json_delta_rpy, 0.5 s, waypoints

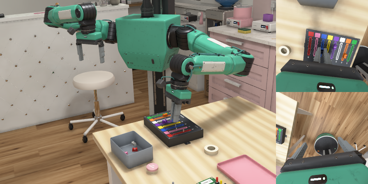R 577 -1 1047, 0 0 -100, 0 -100 0, 110. L 657 443 874, 16 -9 -98, -57 -82 -2, 10. Camera 1658 915 1414, -79 -50 -36, -51 86 -6

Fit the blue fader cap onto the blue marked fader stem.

{"right": {"position": {"x": 0.5, "y": -0.3, "z": -0.3}, "rotation": {"roll": 0.1, "pitch": 0.0, "yaw": 0.0}}, "left": {"position": {"x": -0.7, "y": 0.9, "z": -8.3}, "rotation": {"roll": 0.1, "pitch": 0.1, "yaw": -0.5}, "grip": 0.00}}
